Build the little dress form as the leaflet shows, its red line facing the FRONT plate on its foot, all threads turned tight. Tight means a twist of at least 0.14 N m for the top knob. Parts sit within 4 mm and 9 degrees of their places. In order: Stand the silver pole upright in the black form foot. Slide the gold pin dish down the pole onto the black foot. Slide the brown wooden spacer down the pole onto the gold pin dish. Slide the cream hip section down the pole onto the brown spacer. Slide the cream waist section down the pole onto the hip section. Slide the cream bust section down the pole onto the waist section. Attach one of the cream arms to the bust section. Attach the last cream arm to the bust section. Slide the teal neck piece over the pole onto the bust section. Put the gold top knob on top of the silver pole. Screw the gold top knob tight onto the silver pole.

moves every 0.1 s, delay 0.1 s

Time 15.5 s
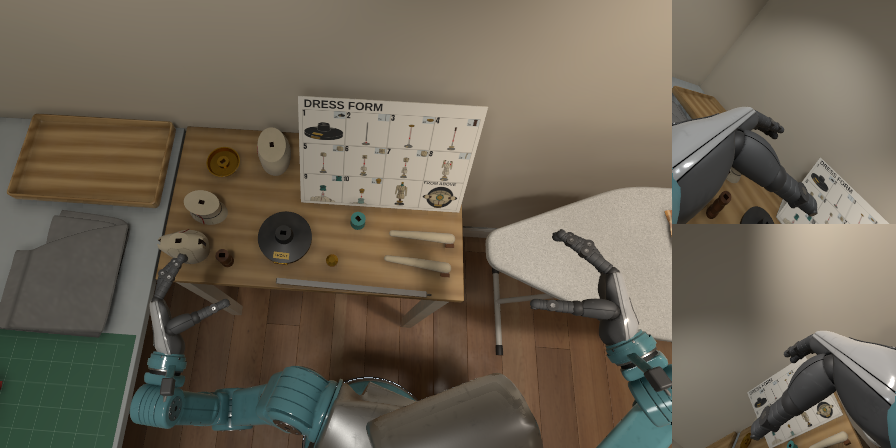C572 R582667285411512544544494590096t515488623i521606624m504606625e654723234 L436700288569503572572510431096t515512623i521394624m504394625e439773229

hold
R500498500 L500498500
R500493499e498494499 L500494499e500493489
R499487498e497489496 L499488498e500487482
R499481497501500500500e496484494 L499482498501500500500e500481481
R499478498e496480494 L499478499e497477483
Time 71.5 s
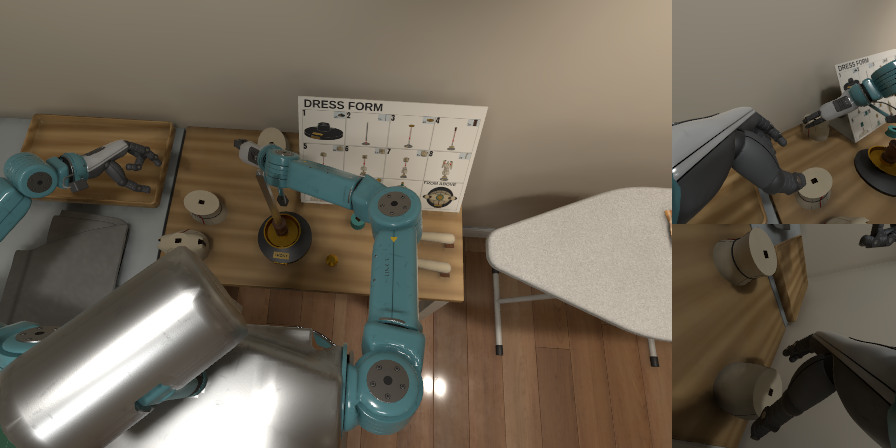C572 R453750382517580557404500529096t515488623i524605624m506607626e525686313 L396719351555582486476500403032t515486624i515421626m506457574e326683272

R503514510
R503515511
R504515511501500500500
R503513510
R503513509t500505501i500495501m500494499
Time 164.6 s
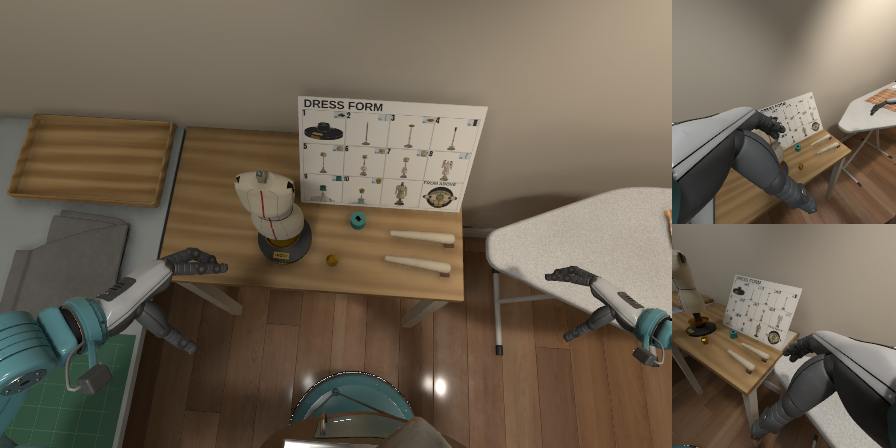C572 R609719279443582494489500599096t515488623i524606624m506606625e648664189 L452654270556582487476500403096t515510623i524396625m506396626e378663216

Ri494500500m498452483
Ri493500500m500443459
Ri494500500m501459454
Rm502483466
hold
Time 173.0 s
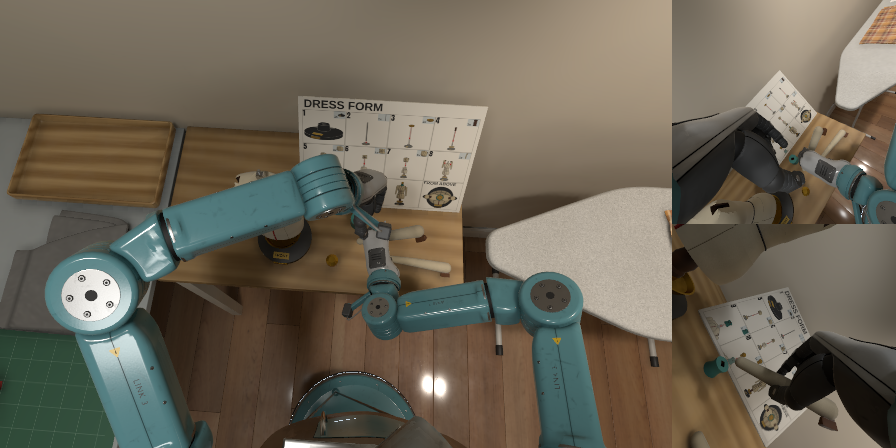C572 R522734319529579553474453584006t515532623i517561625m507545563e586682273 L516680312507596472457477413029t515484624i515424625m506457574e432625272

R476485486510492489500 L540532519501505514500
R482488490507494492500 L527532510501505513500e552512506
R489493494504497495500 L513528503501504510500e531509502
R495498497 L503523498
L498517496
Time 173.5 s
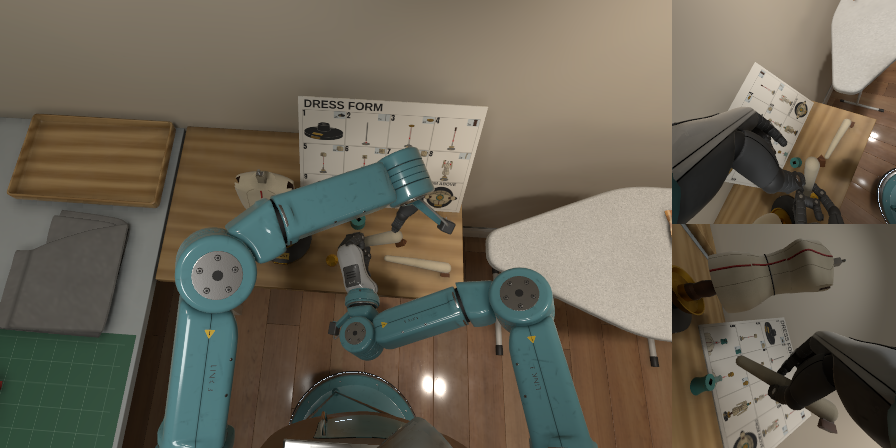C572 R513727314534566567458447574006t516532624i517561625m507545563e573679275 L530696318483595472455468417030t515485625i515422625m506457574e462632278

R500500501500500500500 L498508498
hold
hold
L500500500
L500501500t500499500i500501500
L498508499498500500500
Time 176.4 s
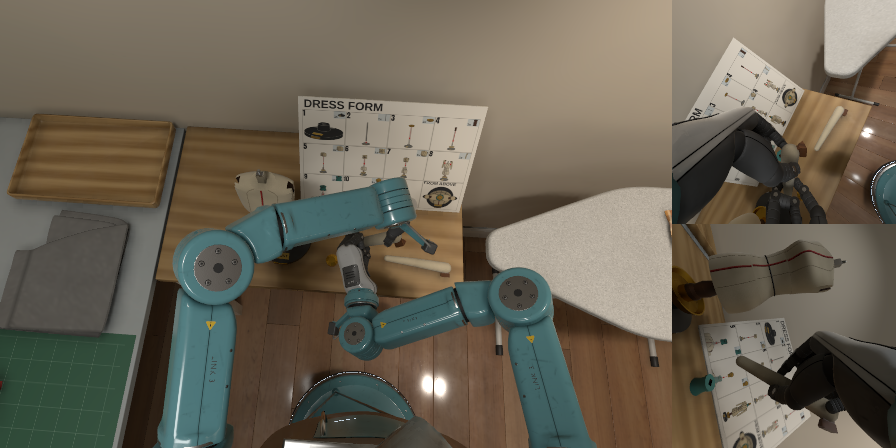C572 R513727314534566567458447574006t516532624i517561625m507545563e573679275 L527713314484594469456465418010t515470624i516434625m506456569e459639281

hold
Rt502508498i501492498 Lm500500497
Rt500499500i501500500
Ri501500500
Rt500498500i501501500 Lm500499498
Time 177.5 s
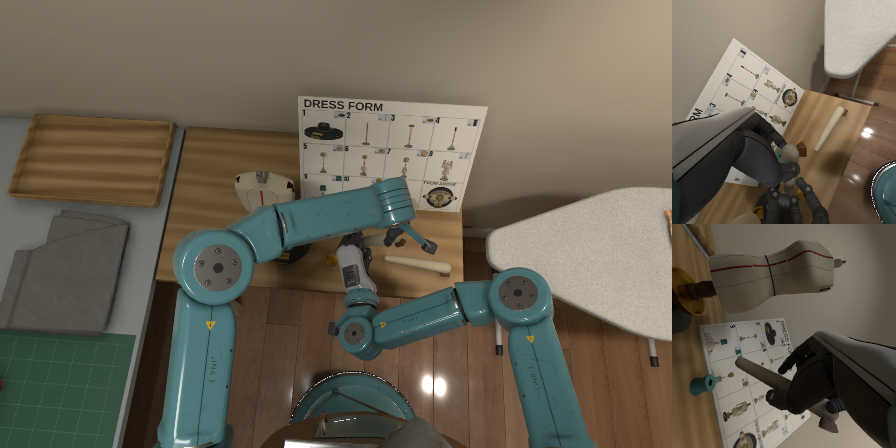C572 R512727314534566567458447574019t516523624i516571625m507544566e573679275 L527713314484594469456465418010t515470624i516434625m507455563e459639281

Rm500500506
Ri500501500
hold
hold
hold
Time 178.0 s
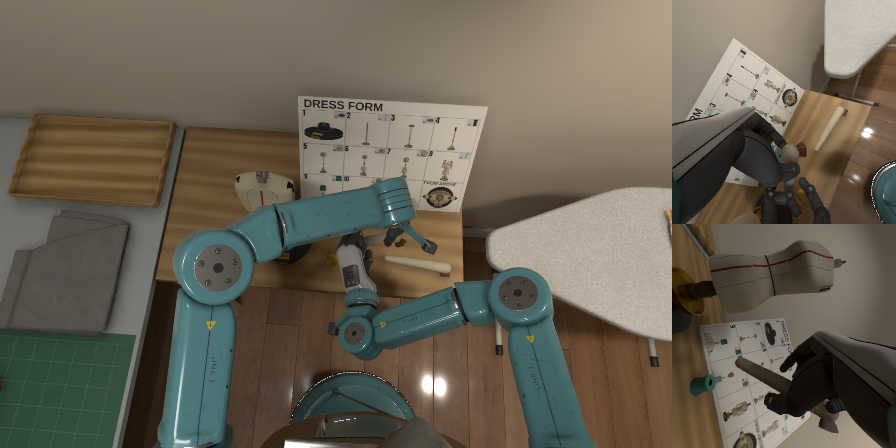C572 R512727314534566567458447574024t516520624i516574625m507544574e573679275 L527713314484594469456465418010t515470624i516434625m507455563e459639281

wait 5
R498497496 L496497497500499499500
R495490489 L488491491500498497500
R490485482499500500500 L478483485500497495500
R488484477498500500500 L469477479500496493500
R489494474492502502500e493511497 L462474478500495491500
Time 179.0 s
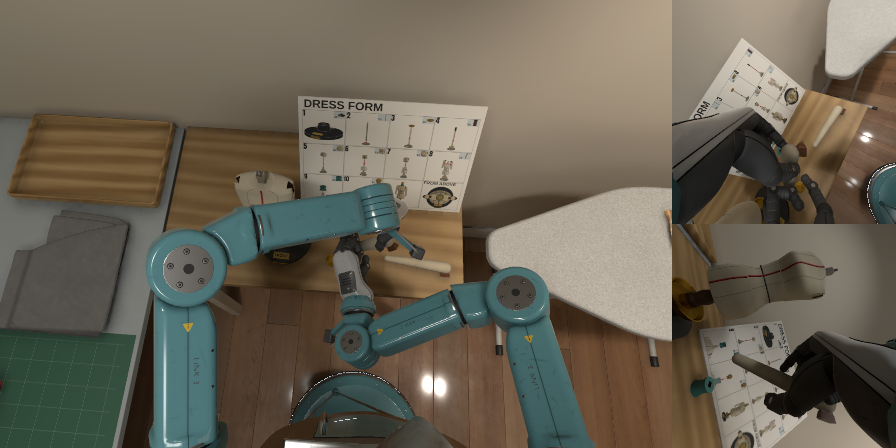C572 R510723309534567566458448574024t516520624i516574625m507544574e572679275 L521708310490594469457467416010t515470624i516434625m507455563e451635280

R493513474483504504500 L456473479501495491500
R501528476476506507500m500500501 L453474483501495491500
R512532479473506509500 L450474487500494492500e440496470
R522530482472505510500t499500501m499499501 L448476492500494492500e442502466
R530525484472504512500m499499501 L447478497500495492500e444510464
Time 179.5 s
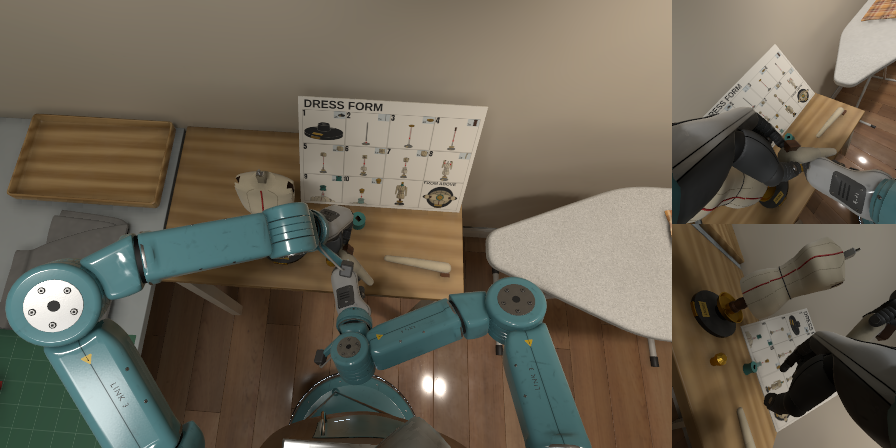C572 R510732295529589536468474591024t516520624i516574625m507544574e573688272 L498694301509595471461477411010t518470624i516435625m507455563e420629268

R538521488473504514500 L446481501500495493500t497486496i502513497m500499499e449516463
R545515492474503516500 L446483506500495493500t496492498i501508498
R552508495476503518500 L448484510501494493500t497491498i501510498
R557501498479503520500i499500500m501501499e581490460 L448485514501494493500t500489497i502513496
R560495502482504522500e577482452 L448487517502494493500t501486496i502515496
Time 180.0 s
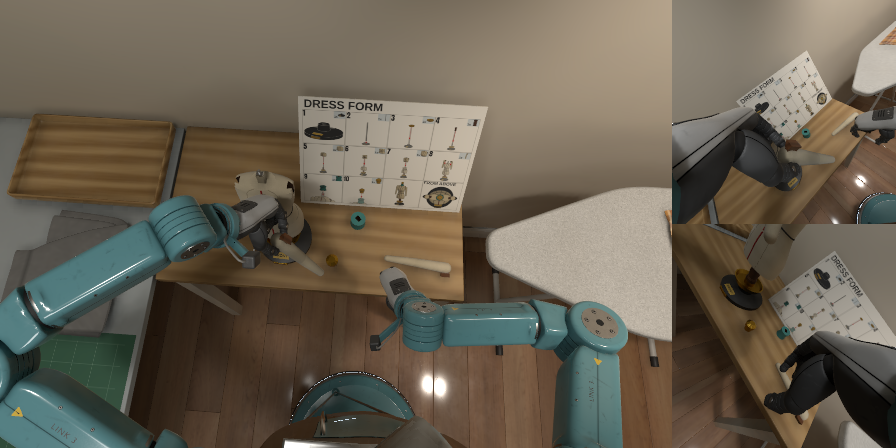C572 R531741288503600491475510596024t515520625i516574625m506543575e605693263 L470685304526593475467484407011t515470624i515434625m507454562e394638249

R561488507485505522500 L448489521502494493500t502484495i503517495
R560483511490506522500 L450492525502494493500t502482494i503518494
R558478514495507521500 L452494529502494492500t502480494i503520493
R556476515499507519500 L456497533502493492500t502483495i502518494
R554474516502508517500 L460500538503492491500t502485496i502516495e501503503
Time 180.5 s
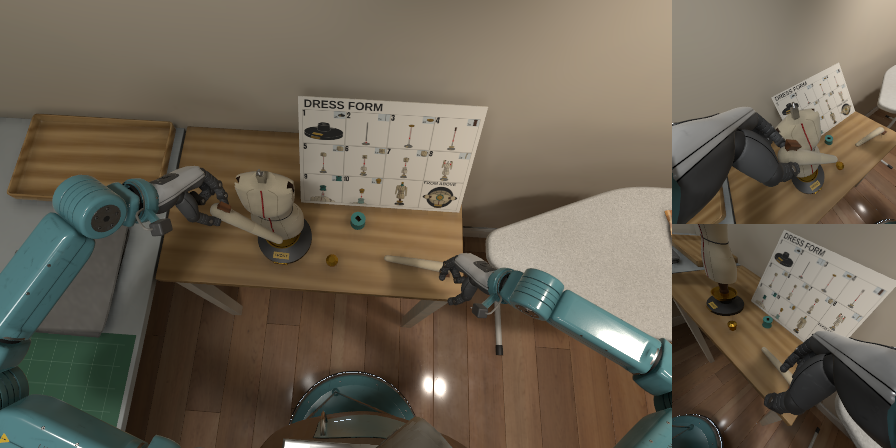C572 R560732292464590475478518596025t515520625i515574625m507544574e637682236 L445680317542589482475492403010t515470624i515435625m507454562e385648239

R550475516505508514500 L472504540504491491500t502487497i502514496
R545477516508507511500 L488508538504491491500t502485496i503516495
R536482513509506507500 L503510528503493493500t503483495i503518494
R526488510507504504500 L514508514t504482494i503520493
R516493506505503502500 L515505504
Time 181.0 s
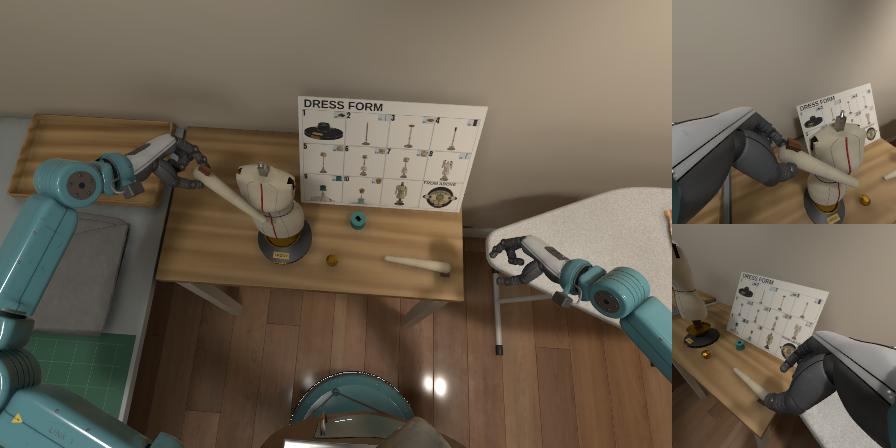C572 R583720300444583491488503599025t515520625i515574625m507544574e646673218 L437683334556582491487498401009t511468623i517434625m507454562e387649244

R507497503 Lt508483495i502521492
L503501500t509484495i502520493
hold
hold
Lt510484496
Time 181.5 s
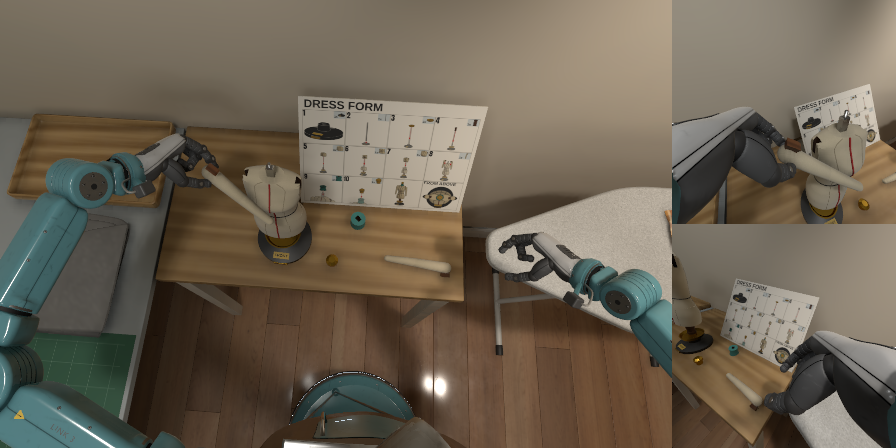C572 R586719301443582494490500599025t515520625i515574625m507544574e647672215 L440683334556582492487499401008t511467623i517434626m507454562e388649245

hold
L500499497
L499497491t510483495i502521492
L497495486
L496494483
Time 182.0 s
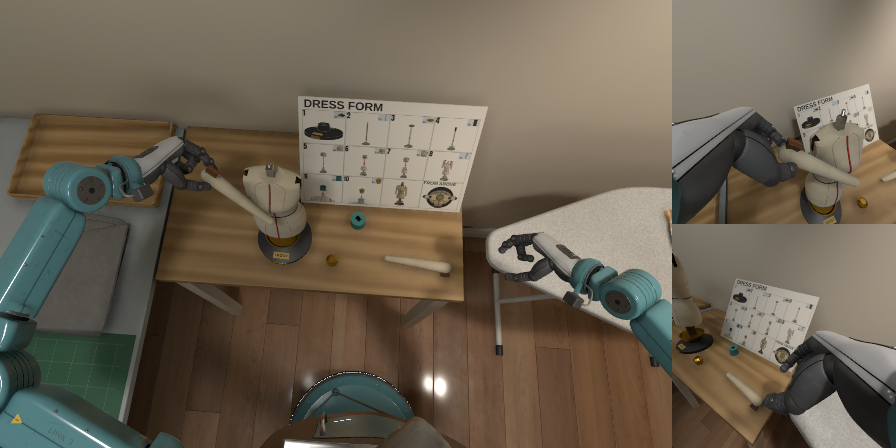C572 R586719302443582494490500599025t515520625i515574625m507544574e647672215 L440683332556582492487499401009t514468623i516435625m507454562e387649244

L496494482
L496494483
L495494483t502482494i503519493
L495494482t499488497i501512496
L495494482t498494498i501507498
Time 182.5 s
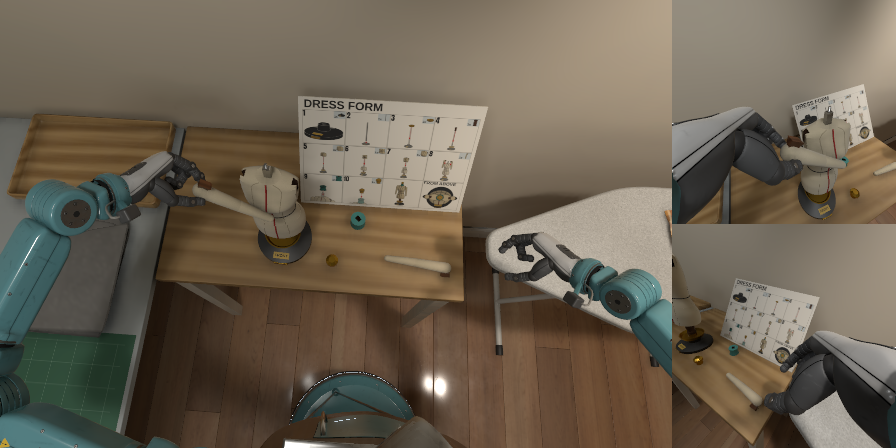C572 R586719302443582494490500599025t515520625i515574625m507544574e647672215 L437679323556582493488500401009t520469624i515436625m507454562e383652236

L496494484
L497495488t498493498
hold
hold
hold
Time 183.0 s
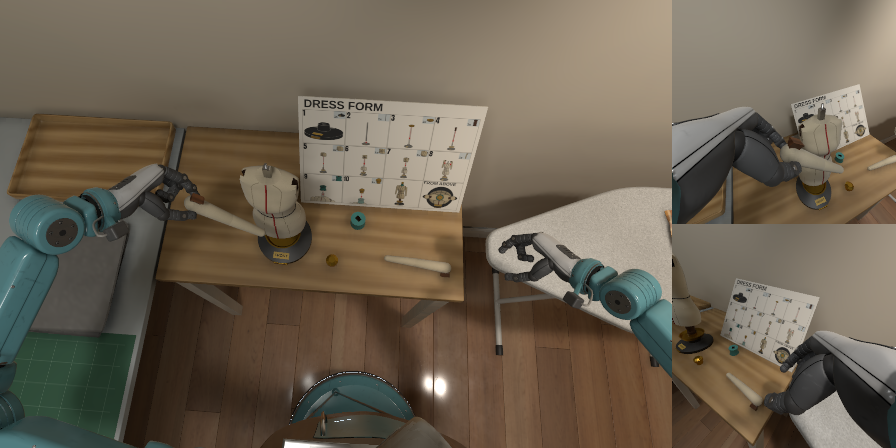C572 R586719301443582494490500599025t515520625i515574625m507544574e647672215 L436677317556582493488500401010t517470624i515436625m507454562e381655230

R492494502498500503500t500499500i500501500 L508494501499502501500
R482487504496501507500 L516487501499504502500
R471480508494502511500 L522482502499505502500e507482513
R463475510492503514500 L524481503499505502500
R457471511490503516500 L524481503499505503500
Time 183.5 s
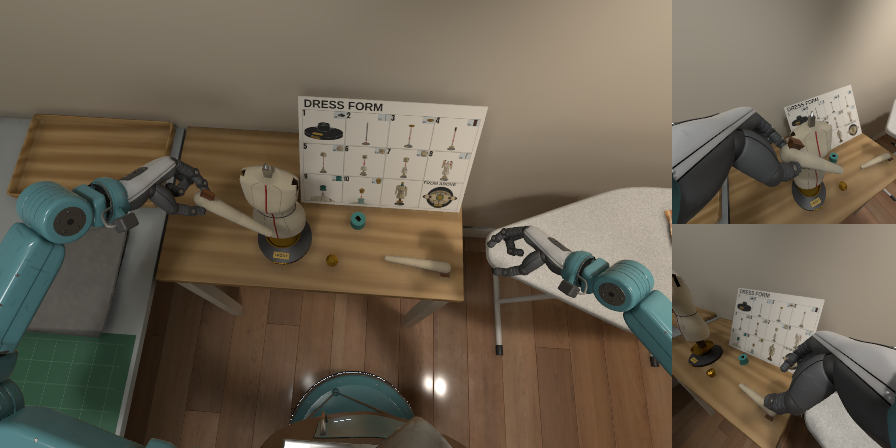C572 R576712304434575490491505599026t515519625i515575625m507544574e646673219 L442672318554584489483498402010t517470624i515436625m507454562e383650234

R454469511490503517500e490504528 L524482503499505503500
R452468511490504518500 L524481503499505503500
R451468511490504518500 L524481502499505503500
R451469510490504518500 L524481502499505503500
R451470510490504518500 L524481502499505503500
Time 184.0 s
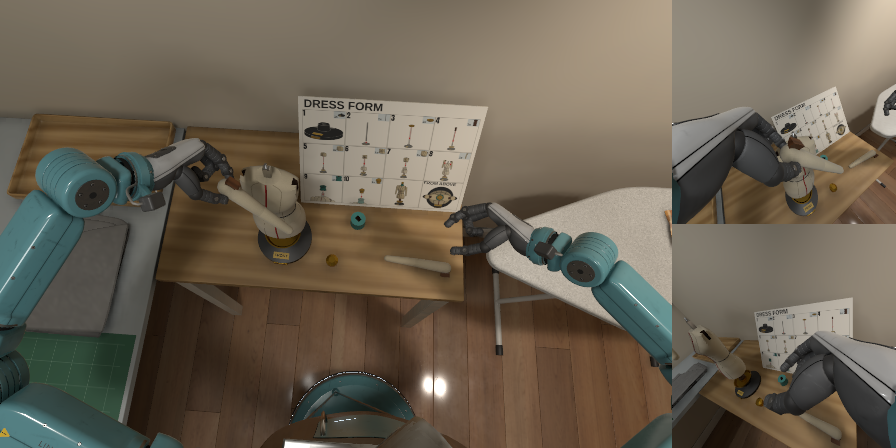C572 R551695309414548484493521597026t515519625i515575625m507544574e640676234 L455662319547586482474495404010t517470624i515436625m507454562e389641243

R450471510489504518500 L524481502499505503500t499492498i501508498
R449471509489504518500e477502530 L523482502499505503500e518480514
R448473508489504518500e476501529 L521483502499505503500
R448475506490504519500e473502528 L518486502500504502500
R448479504490504519500 L511492501500502501500
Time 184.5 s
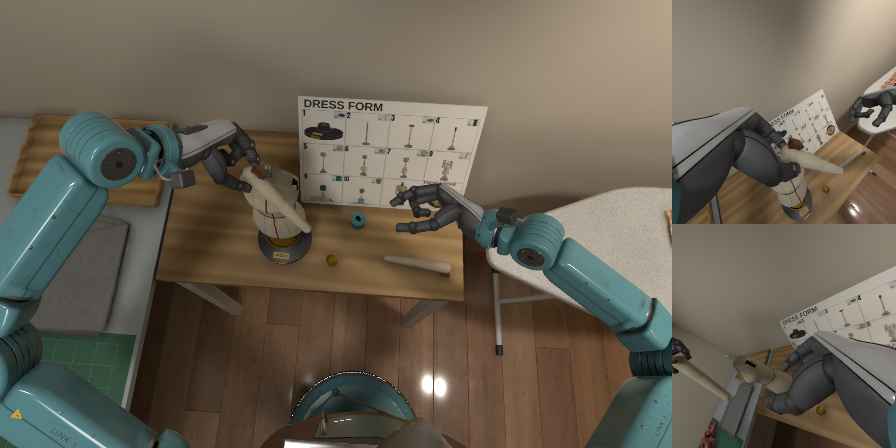C572 R524679314402515483490537592026t515519625i515575625m507544574e628678250 L466653319540588477466491406010t516470624i515436625m507454562e398632251

R449481502490504517500
R456487500492503513500
R464491499494502510500
R473495498
R479497498
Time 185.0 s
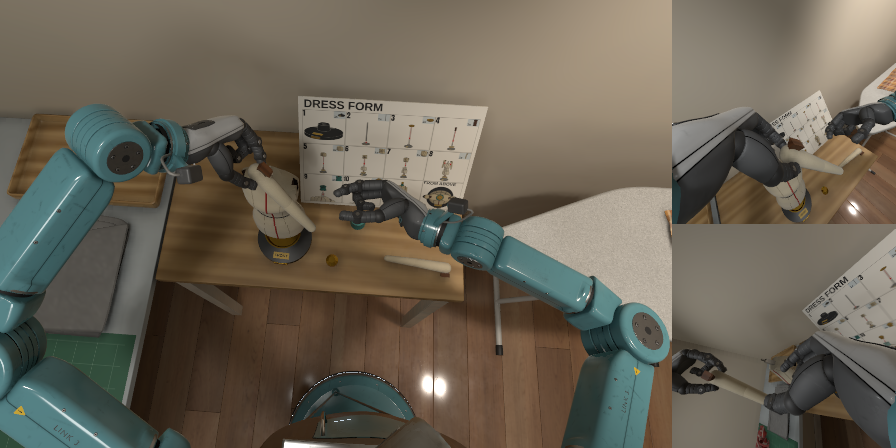C572 R501670315401488488484547587026t515519625i515575625m507544574e613682262 L468652320540589476465491407010t516470624i515436625m507454562e400630252

R488498499
hold
hold
hold
R492499498500502500500
